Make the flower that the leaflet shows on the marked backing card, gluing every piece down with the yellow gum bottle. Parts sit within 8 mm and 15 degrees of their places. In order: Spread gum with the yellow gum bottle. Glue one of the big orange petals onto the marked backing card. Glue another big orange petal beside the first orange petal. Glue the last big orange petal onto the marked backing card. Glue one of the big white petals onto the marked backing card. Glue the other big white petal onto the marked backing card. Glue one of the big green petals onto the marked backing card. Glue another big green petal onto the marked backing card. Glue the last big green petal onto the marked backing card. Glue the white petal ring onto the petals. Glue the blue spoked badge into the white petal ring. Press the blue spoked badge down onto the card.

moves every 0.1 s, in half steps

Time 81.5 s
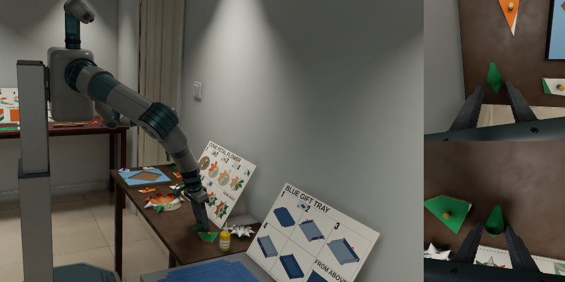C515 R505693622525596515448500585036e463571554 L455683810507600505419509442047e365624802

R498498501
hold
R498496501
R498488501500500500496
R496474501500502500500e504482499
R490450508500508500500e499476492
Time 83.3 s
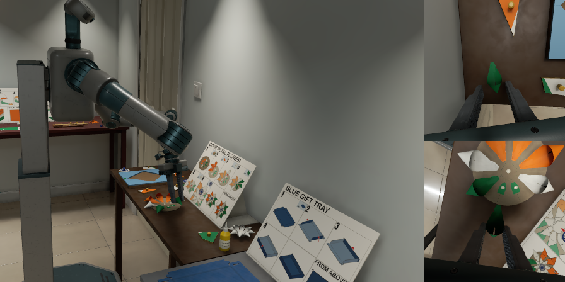C515 R474681651518596477577501564035e474593586 L455683810507600505419509442047e365623802

R466524530500532500500
R483518514
R491510505
hold
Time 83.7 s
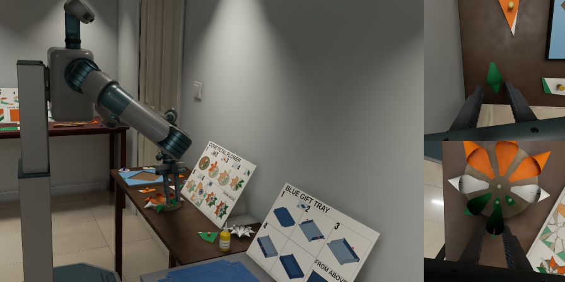C515 R470685656515596475585501552035e473598592 L455683810508600505419509442047e365623802

hold
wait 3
R499500498
R499500496
hold
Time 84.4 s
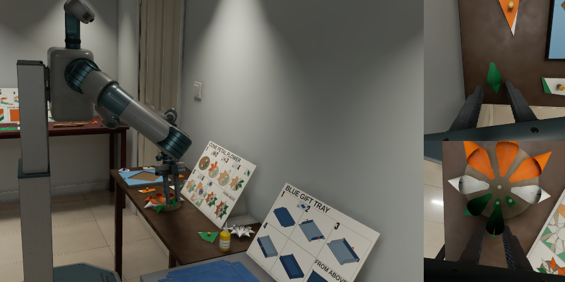C515 R470685655515596475585501553035e473598592 L455683810507600505419509442047e365623802

R499498498
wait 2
R497510499
R497524499
R497536497
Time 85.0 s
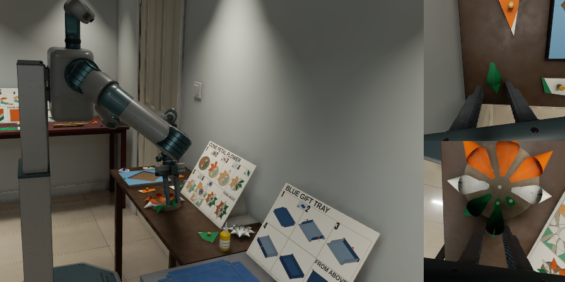C515 R470687655515596475585501553035e473599592 L455683810507600505419509442047e365623802

R497536499501500497500
R498528501
R498518501
R498510501
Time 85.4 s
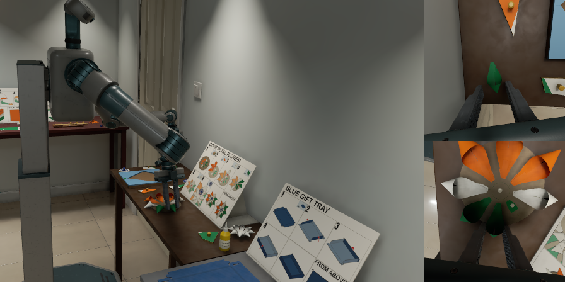C515 R470692655516596475585500553035e472601592 L455683810507600505419509442047e365623802

hold
hold
hold
R499498498500500500510
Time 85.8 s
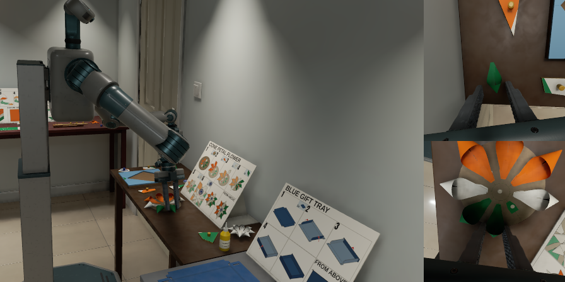C515 R470693655516596475585500553035e471602592 L455683810507600505419509442047e365623802

R499498498500500500506
hold
hold
R498496501 L497500499
R497488499 L498514501
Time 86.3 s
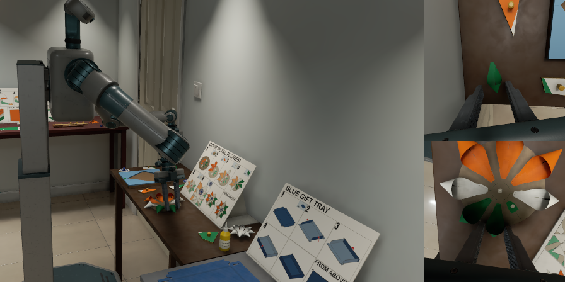C515 R470693655516596475585500553041e471602592 L455683810508600505419509442047e365623802

R499472498 L499532504
R504448486 L499544504
R513428468503502501500 L499546503500498500500
R530424429507506502500 L498538501
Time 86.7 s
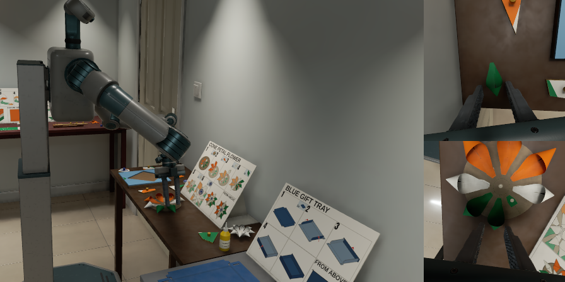C515 R471686654516596476585500553041e473598589 L455690810507600505419509442047e365625800

R544432391511510503540 L497526499
R555448364516514505540
R560460354521516506540 L499502498500500500485
R564468353523516505524
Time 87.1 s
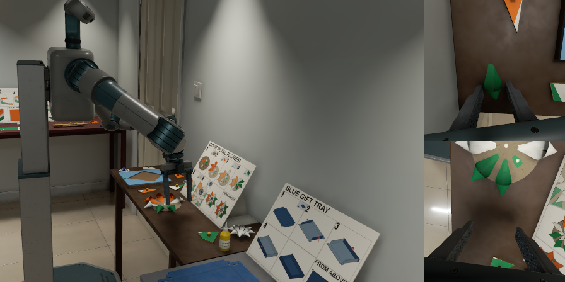C515 R479676634512598483589498546088e466584564 L455694810507600505419509441040e365626799

R568472354523516505500
R578476359521516506500 L498488501
R589480368521518508500 L497472499e502490512
R606488387521518508500e464450455 L500442487499504498496
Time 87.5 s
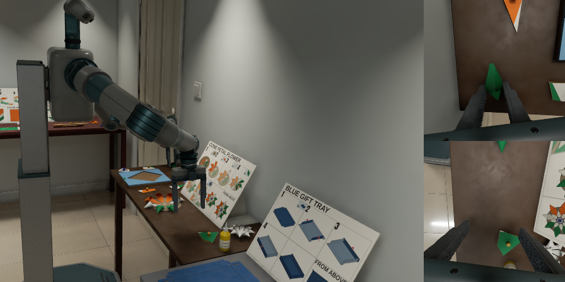C515 R492672609506600495593496537103e453569544 L455692810507600505419509441035e365625800

R625494413521518508500 L504418467500510500500
R641506454521516508500 L510412427500526500500
R651516493520516508500 L516424389500542500500
R650526529520516508500 L520444361500562500500
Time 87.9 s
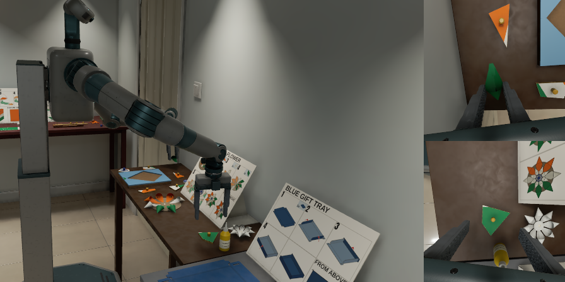C515 R515673598500600507596498527103e455568545 L456679800508600505413510452035e367623801

R645530550517516507500 L523460352498574501500e546498479
R625534554513512506500 L522472348499582503500e553496474
R602536549508508504500 L521482346499584503500e560496470
R569534536 L521486344498584501500e563498462
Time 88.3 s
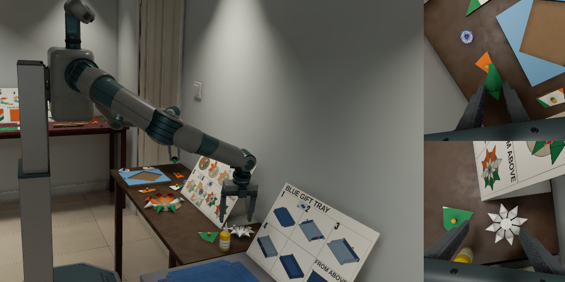C515 R538679606496599517598501519103e468578564 L461673775509600501401509495035e374623797

R539528523 L520490342498584501500e567498455
R514516512 L521492344498582501500e570496450
L521494344500584500500e574492444
R497500503499500498500 L523496345500584500500
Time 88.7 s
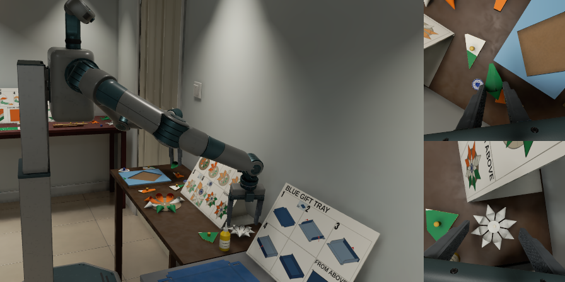C515 R544683609496598517598501519103e472582571 L465672748508600497410509543035e386623789

L523498345499584498500
L524500347498582501500
L521500346497582499500
L521500346498582501500
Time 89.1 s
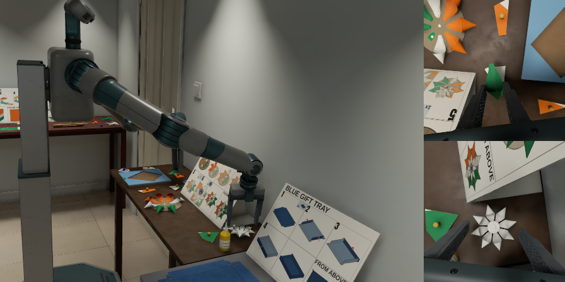C515 R544683609497598517598500519103e472582571 L469672722505600493441508580035e399621777

L521502346499582498500
L521506346499584498500e579466401
L524510347499582498500
L522518348499578498500
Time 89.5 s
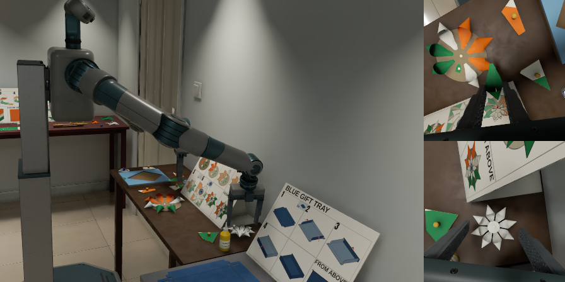C515 R544683609497598517598500519103e471582571 L474674695501600492486508599035e412616760

L521526352498568501500
L519538370499552498500
L515544396499532498500
L508544434499516498500
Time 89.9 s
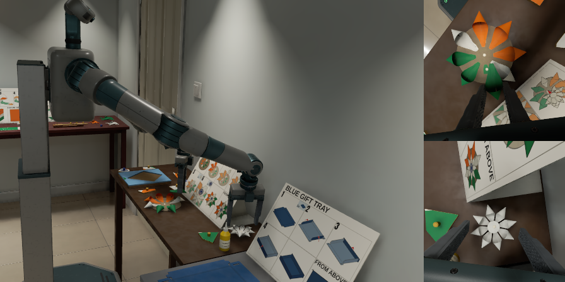C515 R544683609497598517598500519103e471582571 L478680672498600492520508598035e420612740

L503536465
L498522488
L497510499499500498500
hold
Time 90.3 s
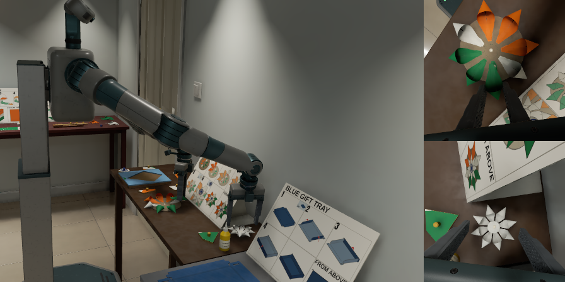C515 R543683609497598517598500519103e472582571 L478685668498600492523509597035e420613734

hold
hold
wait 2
R497496503
hold
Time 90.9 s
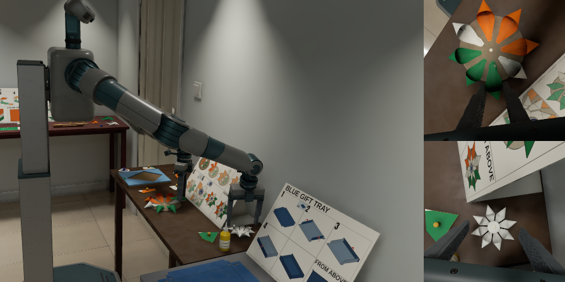C515 R543683609497598517598500519103e472582571 L478685668498600492523509597035e420613734

hold
hold
L497512499500502500500
L497524499500504500500
L497536499500506500500
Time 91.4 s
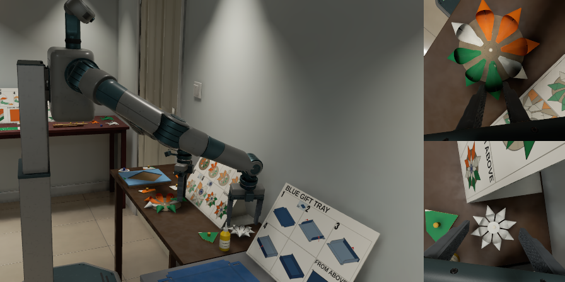C515 R543683609497598517598500519103e472582571 L478687667498600492524509597035e419613734

L497536499
L497530499
L496520501
L498510501
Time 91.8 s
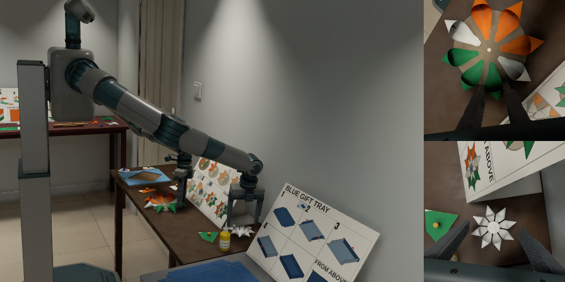C515 R544683609497598517598500519103e472582571 L478692667498600492526509596035e418614731

hold
hold
hold
L496498501500500500510
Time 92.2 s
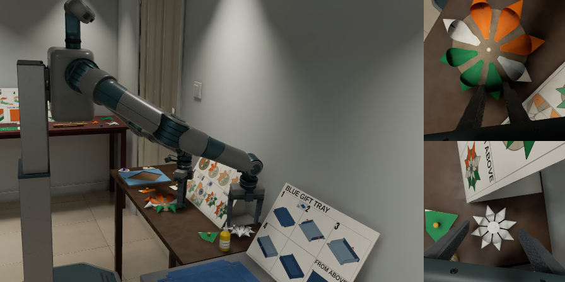C515 R544683609497598517598500519103e472582571 L478693667498600492526509596035e418615731

L496498501500500500507
R496498501 L496496501
R496510501 L499486503
R496524499 L499470503
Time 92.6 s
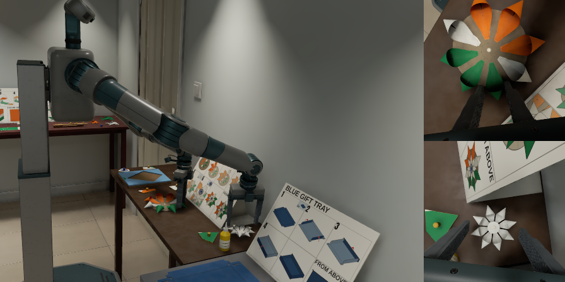C515 R543683609497598517598500519103e472582571 L478693667498600492526509596042e418615731

R496536499 L497442505499504498500e516480522
R497538499 L493418511499514496500
R496532501 L480404534501540489500
R497520503 L467406559503568484507
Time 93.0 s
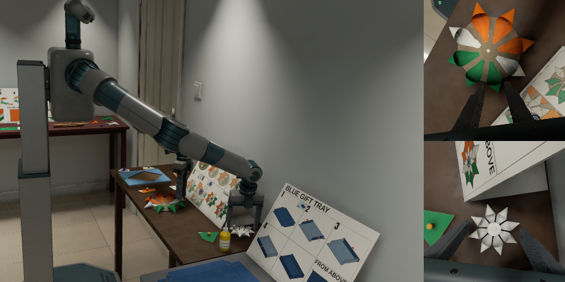C515 R543690609496598517598500519103e472586575 L478681669500600492533508594042e421611738

R496508501 L452428585508592480500
R496500501499500498480 L448454599512606477500
L447480610514610479500
L455492614517612480500e482456632
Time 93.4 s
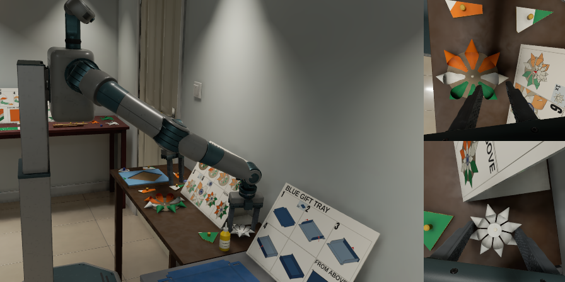C515 R543691609497599517598500519086e472587575 L470672684510599495579495561049e419607760

R498486501 L469498617519612481500e482444626
R498470501 L483500621523612480500
R495438497500500500496 L496500623525610481500
R488410489 L508498621528608482500
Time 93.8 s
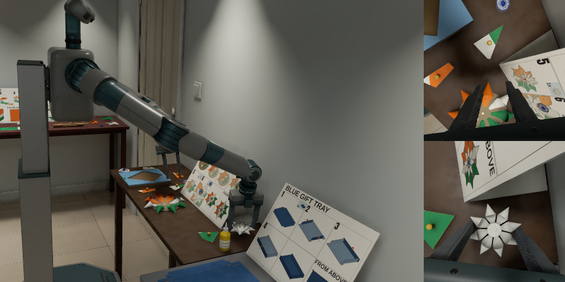C515 R543688609497599517598500519086e471584573 L466672704520598498598480499049e415597782

R469394464 L520498620530608484500
R447398440 L528498619534608483500
R413428432 L536500617537606484500
R386460447 L540502615539606485500
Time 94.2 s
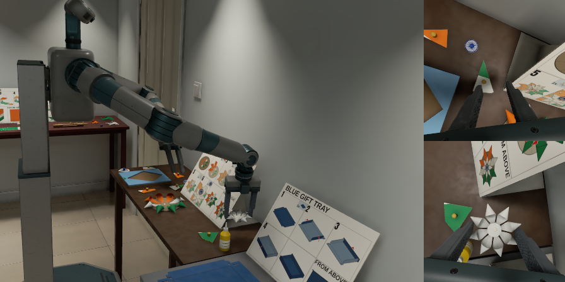C515 R536671601498599516598499519086e465573557 L471672724529596501575478437049e412585796

R368486497501502502500 L542512615542602486500e490432545
R366496548501506502500e455472447 L540524611542598486500e491442537
R372498592501522502500e476482472 L535542596534580489500
R380498611503538501500 L528554579525558492500
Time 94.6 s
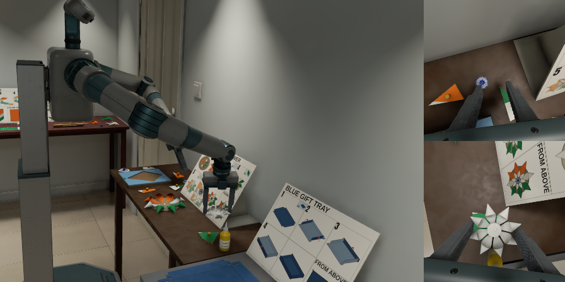C515 R515670604499599516599499515086e455568545 L478676743538592504526493404049e410575803

R387498619503554501500 L516554549515532495500
R390500622503560501500 L509542527508514498500
R394500625503564501500 L501524508
R398500626503564501500
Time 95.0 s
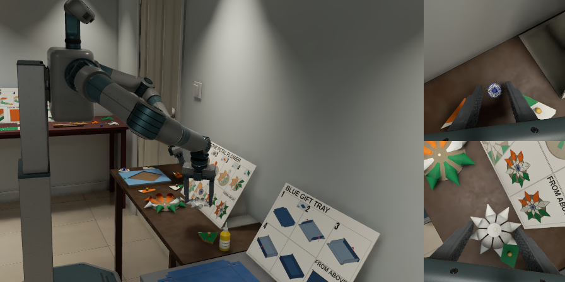C515 R497670625504599516598499481086e455570546 L481684749540591505512500401049e409577803

R401500627503566501500
R401502629503566501500 L498498501
R401508629501566502500e546582588
R402514627501566502500e547590605
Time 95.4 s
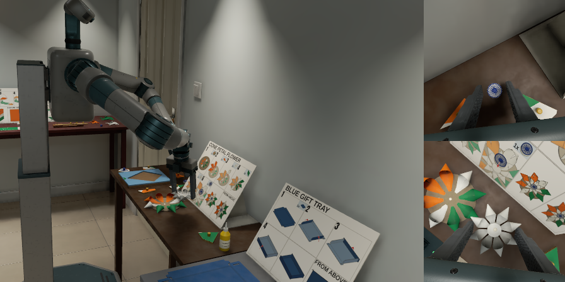C515 R480671646510598514584500446086e461581556 L481684749540591505512500401049e409577803

R404524624500564500500
R408532618500562500500
R419546600500550500500
R436552580500536500500
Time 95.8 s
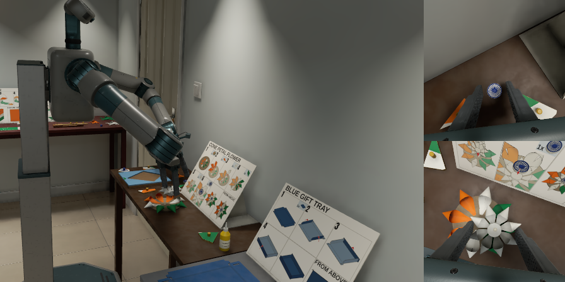C515 R465676666514599510560500420086e466599576 L481684749540591505512500401049e409577803

R459550549
R477540526
R492524509
R494510502502500499500
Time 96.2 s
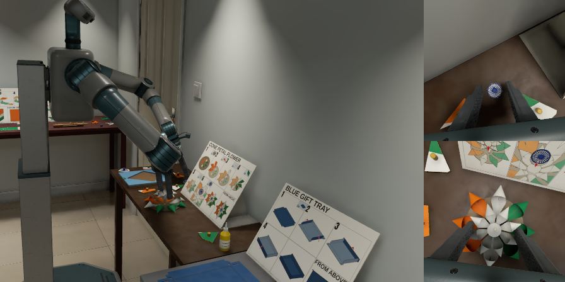C515 R460684673514599509553500415086e464607584 L481684749540591505512499401049e409577803

R497502499
hold
hold
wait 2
R500498500500502500500
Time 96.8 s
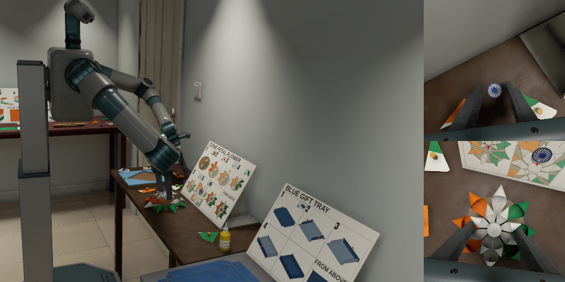C515 R460684673515598509553500415086e464608583 L481684749540591505512499401049e409577803

R500500500
hold
hold
hold
R498508501499500503500
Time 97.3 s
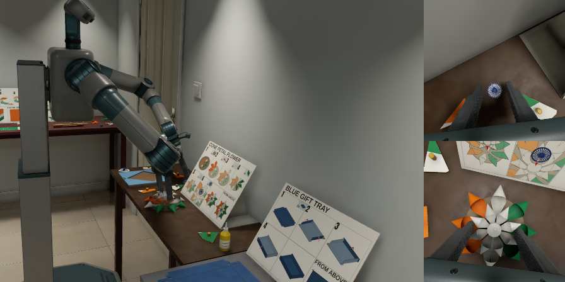C515 R460684673515598509552500415086e464608583 L481684749540591505512499401049e409577803

R497518499499500504500e504498505
R497528499499498504500
R499528498
R499524498
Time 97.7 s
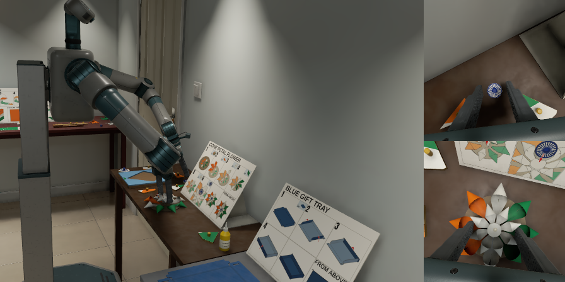C515 R460688672512599509553501415086e464608584 L481684749540591505512499401049e409577803

R498516501500500500500
hold
hold
hold
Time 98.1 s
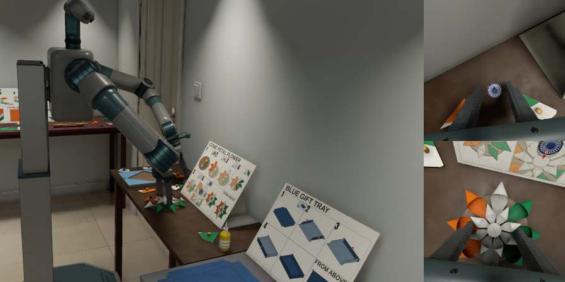C515 R460691672512599509553501415086e463609584 L481684749540591505512500401049e409577803

R497498499500500500511
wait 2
R498498501
L498500501
R498488501 L498514501500502500500
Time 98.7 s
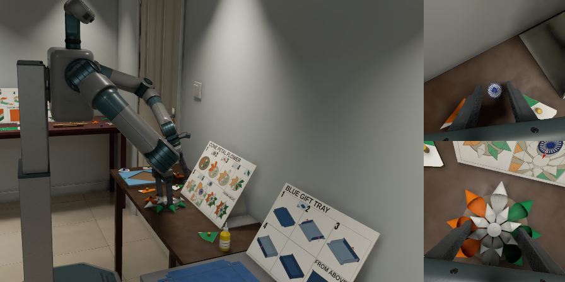C515 R460691672512599509553501415097e463609584 L481684749540591505512499401049e409577803

R499476498 L501528502
R503452491 L501540502
R509434476499500498500 L501542502
R522424446496500495500 L498536501
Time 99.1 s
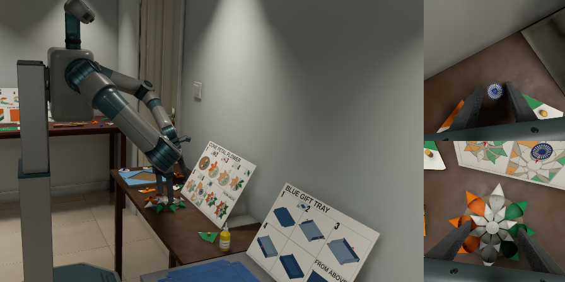C515 R461684671512599509553501415097e464606582 L481690750540591504512500401049e409581801

R535426413494502489500 L497524499
R547434388493502485500e492420406 L498510501
R552440376493502484500 L496504499502500499483
R553446373491500484500 L496500501
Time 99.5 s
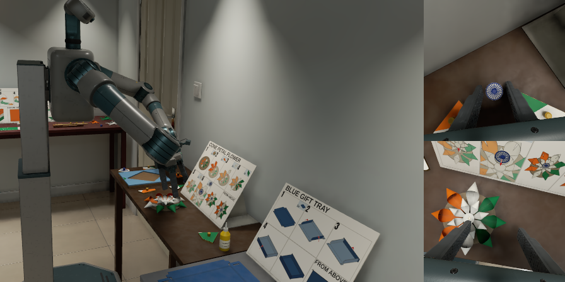C515 R468673654520598506552495415097e463594567 L481693750540591504512500401035e409583800

R555448373491500484500 L498498501
R555452373491502484500 L498488501
R554454375491502484500 L498474501500500500496
R547464386493502485500 L496446495500502500500
